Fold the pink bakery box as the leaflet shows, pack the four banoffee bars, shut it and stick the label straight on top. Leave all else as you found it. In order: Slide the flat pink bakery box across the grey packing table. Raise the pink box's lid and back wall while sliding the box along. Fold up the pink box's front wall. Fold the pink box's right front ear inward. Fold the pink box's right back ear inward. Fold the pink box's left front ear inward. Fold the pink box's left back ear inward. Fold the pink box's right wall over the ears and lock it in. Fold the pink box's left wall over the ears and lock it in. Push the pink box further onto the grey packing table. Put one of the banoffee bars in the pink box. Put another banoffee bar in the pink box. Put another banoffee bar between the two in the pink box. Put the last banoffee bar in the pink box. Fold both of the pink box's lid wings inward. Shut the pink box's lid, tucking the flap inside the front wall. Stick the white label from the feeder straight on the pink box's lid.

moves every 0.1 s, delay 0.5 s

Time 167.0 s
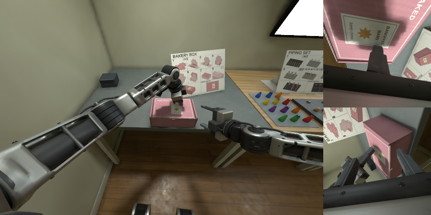C544 R546593334467546583507588454080e622542255 L527603366535593515503483599000e460558304

hold
L500497500
L500493500
L500493500
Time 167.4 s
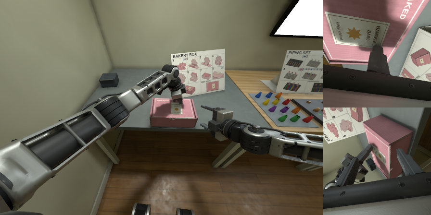C544 R546593334467546583507588454080e622542255 L527605367535593515503483599000e462558304

hold
hold
hold
L493483497501500500540
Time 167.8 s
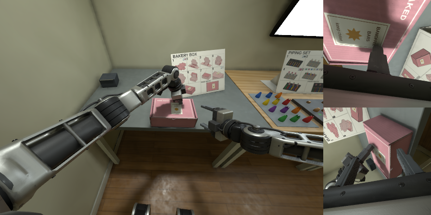C544 R546593334467546583507588454080e622542255 L527604367535593515503483599000e462557304

L484468494501500500540
L466471490500500499540
L449483487500500499540
L440489486500500499500
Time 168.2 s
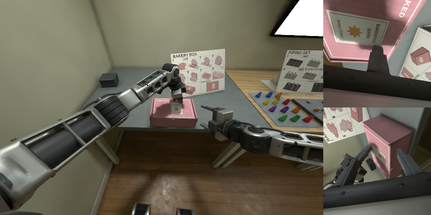C544 R546593334467546583507588454080e622542255 L527603367535593515503483598000e461557304

L440488485501500499500
L441488485500501499500e445506487
L440488485500501499500e448503484
L440488486e451502481
